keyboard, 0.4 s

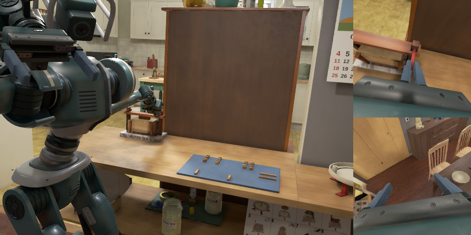R -196 53 520, 63 50 -59, -69 2 -72, 110. L -94 362 1648, 24 68 69, 94 0 -33, 8. Base. Camera 1324, 1 22 98, 100 -5 0

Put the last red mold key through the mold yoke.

L> d4 w11 x8
